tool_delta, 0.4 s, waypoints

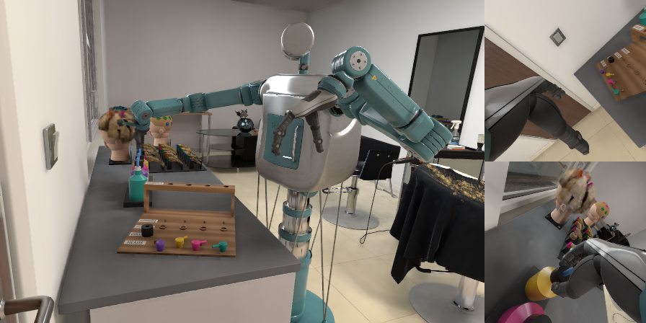R -449 325 1413, 0 100 1, -25 -1 97, 36, tips 15 21 124, 24 71 126, 7 73 125. L 139 138 723, 0 100 0, 93 0 36, 96, tips 15 12 123, 21 -106 124, 4 -106 125. Base. Camera 476, 1 24 97, 100 -6 0

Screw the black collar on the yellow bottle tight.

R500499501501500402509t500496500i500506499m500504500 L500500500 B500500500
